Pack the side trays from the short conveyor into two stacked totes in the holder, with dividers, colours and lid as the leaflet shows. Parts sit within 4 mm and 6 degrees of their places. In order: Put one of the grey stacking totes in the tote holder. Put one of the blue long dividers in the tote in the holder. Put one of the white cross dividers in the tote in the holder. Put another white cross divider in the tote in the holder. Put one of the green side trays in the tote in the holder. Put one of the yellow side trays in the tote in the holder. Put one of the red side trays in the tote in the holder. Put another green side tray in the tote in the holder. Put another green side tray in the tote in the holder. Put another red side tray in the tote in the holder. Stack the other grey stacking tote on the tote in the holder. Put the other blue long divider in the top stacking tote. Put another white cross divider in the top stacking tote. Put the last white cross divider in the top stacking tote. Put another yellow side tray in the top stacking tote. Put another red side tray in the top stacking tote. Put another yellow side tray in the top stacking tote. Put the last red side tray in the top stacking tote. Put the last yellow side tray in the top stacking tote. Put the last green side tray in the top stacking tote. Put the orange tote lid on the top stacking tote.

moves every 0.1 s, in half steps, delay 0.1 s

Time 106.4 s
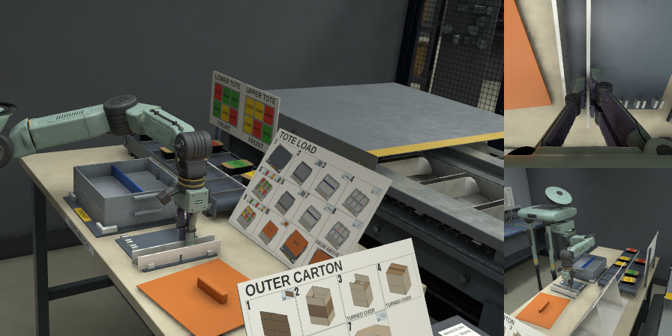C520 R474673585500600500445500584003e420617657

R498458500e492476497
R491430509e486460503
R484412525e481456517
R472416546498500502500e475458542
R459430565e469462564
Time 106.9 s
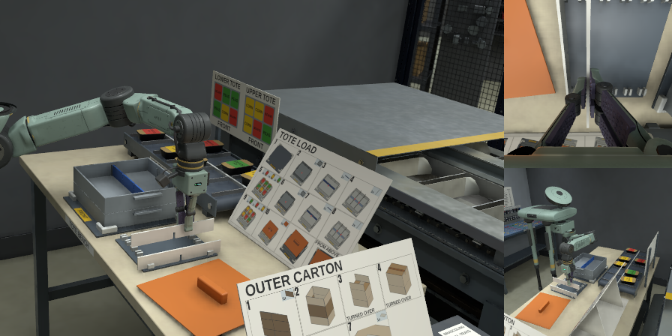C520 R473659588500600500445500584003e418610659

R448448580500500504500e462470581
R443462586500500504500e457478587
R441474590500500504500e451484590
R441482592498500506500e445490590
R441490592e443496586
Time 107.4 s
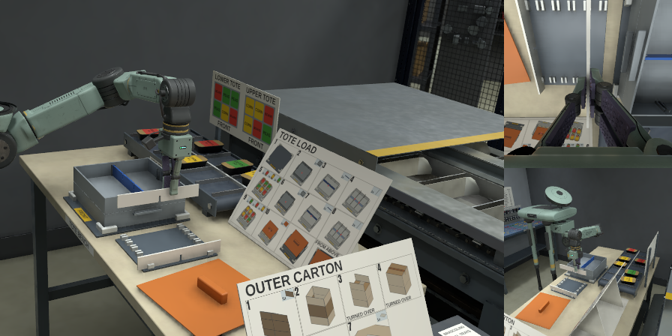C520 R461647605500600499445501584003e407603680

R441492594500500506500e439500584
R437494593e433504583
R439496593498500504500e430510579
R441498592498500506500e428512573
R439496593
